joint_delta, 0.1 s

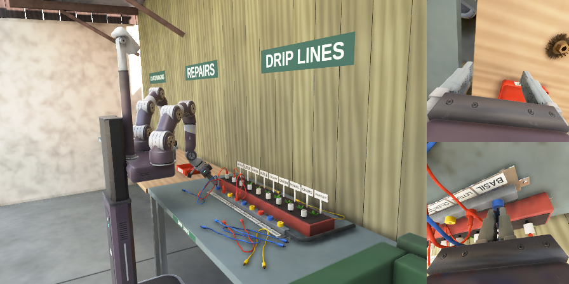R joints -37 38 33 111 52 -38 2, 416 -55 73, 58 -18 -80, 29 96 -1, 11. L joints 43 23 26 104 0 27 -43, 323 433 155, 0 0 -100, 0 100 0, 94. Torso joints 777. Base. Camera -421 -1693 636, 45 88 -17, 89 -46 -4

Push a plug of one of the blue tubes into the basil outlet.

R499508497495509494489490 B500500500
